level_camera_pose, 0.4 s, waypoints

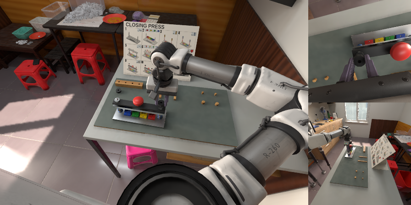R 30 478 385, 0 100 0, -99 0 15, 27. Base. Camera 1415, 0 78 63, 100 0 0
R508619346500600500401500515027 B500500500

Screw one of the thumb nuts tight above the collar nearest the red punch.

R508621346500600500449500586016
